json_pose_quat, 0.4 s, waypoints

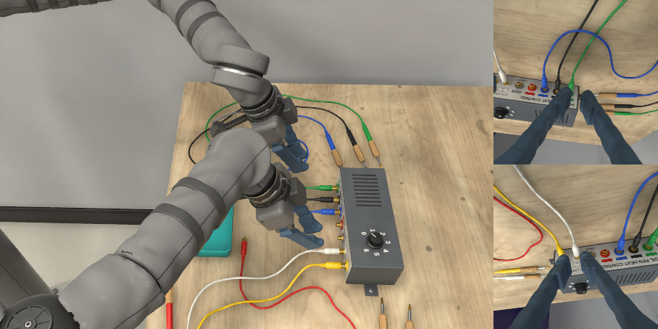R 710 -37 89, 52 0 -86, 0 100 0, 14. L 691 113 112, 44 1 -90, 0 100 1, 14. Camera 605 -450 811, -2 62 -79, 100 2 0
{"right": {"position": [0.710, -0.037, 0.089], "rotation": [0.269, -0.003, 0.963, -0.001], "gripper": 0.014}, "left": {"position": [0.691, 0.113, 0.112], "rotation": [0.227, 0.000, 0.974, 0.003], "gripper": 0.014}}

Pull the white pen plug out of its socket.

{"right": {"position": [0.712, -0.038, 0.088], "rotation": [0.273, -0.003, 0.962, 0.000]}, "left": {"position": [0.705, 0.110, 0.103], "rotation": [0.241, -0.003, 0.971, 0.000]}}
